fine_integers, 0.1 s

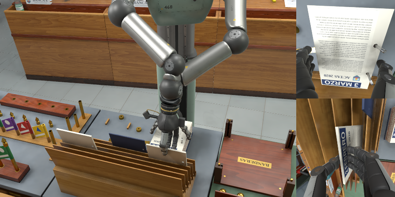R 726 -123 265, 29 -12 -95, -88 35 -31, 7, tips 0 -15 145, 23 10 146, 0 10 147, -23 10 147. L 464 -85 83, -2 -5 -100, 39 92 -6, 126, tips 0 85 138, 23 -84 140, 0 -84 140, -23 -84 140. Base. Camera 1560 -166 1165, -78 -1 -62, 4 100 -6
72551,-12264,26471,-16542,24300,-3932,713,0,-1498,14511,2303,1002,14618,0,985,14691,-2303,1017,14697,46375,-8488,8317,-6183,-30744,890,12610,0,8521,13844,2303,-8428,13992,0,-8407,13990,-2303,-8391,14001,0,0,0

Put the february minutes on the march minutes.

72491,-12275,26736,-16539,24300,-3954,0,0,410,13657,2303,54,14315,0,175,14289,-2303,32,14297,46263,-8701,11893,-7410,-31695,2172,12610,0,9176,13346,2303,-8963,13607,0,-8942,13606,-2303,-8926,13617,-3,5,-3
